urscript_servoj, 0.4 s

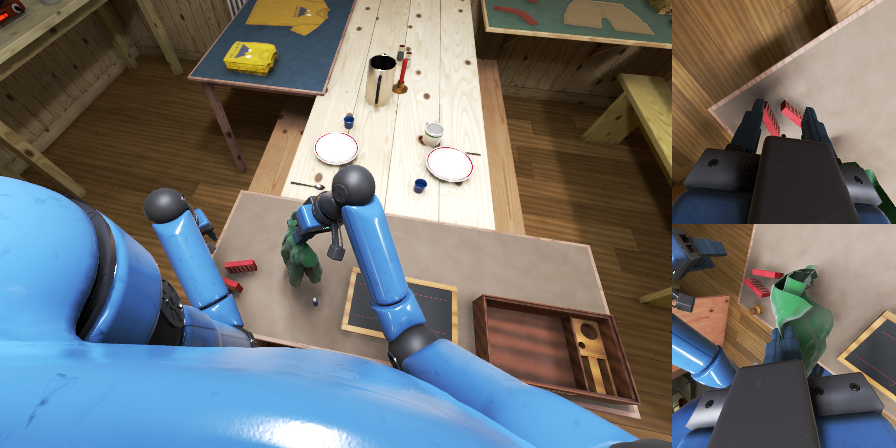R joints -43 22 109 28 -112 17, 371 191 287, -12 49 -86, 63 -63 -45, 4. L joints 45 -1 122 -1 -110 9, 333 478 172, 12 15 -98, 82 -58 1, 50. Torso joints 723. Base. Camera 96 21 867, 49 15 -86, 29 -96 0
servoj([-0.7542, 0.3866, 1.9030, 0.4948, -1.9633, 0.3023]) # right
rq_move(245) # right
servoj([0.7925, -0.0175, 2.1350, -0.0228, -1.9261, 0.1530]) # left
rq_move(119) # left
set_torso([0.723])
set_base([0.000, 0.000, 0.0000])

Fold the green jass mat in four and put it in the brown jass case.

servoj([-0.7548, 0.3840, 1.9087, 0.4956, -1.9640, 0.3032]) # right
rq_move(242) # right
servoj([0.7934, -0.0202, 2.1397, -0.0229, -1.9264, 0.1522]) # left
set_base([-0.015, -0.102, -0.1335])
